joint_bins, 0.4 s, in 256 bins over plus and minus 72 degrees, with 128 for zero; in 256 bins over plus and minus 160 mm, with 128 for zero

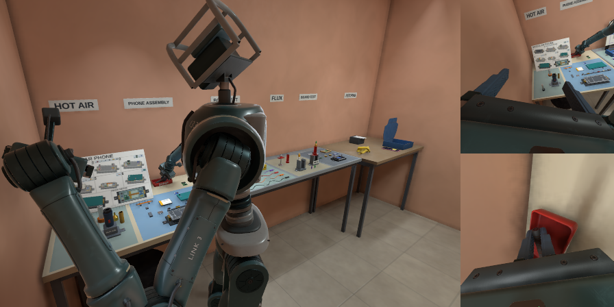R joints 33 67 -75 40 66 -17 -48, 378 -775 26, 35 -53 -77, -64 47 -61, 14. L joints 27 35 10 126 -87 81 -43, 423 175 472, 44 -86 -25, -85 -31 -42, 110. Torso joints 509. Base. Camera 92 691 637, -11 -95 -29, -99 12 0

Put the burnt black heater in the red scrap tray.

128 127 128 126 131 128 125 68 128 128 128 128 128 128 128 255 128 128 128 128
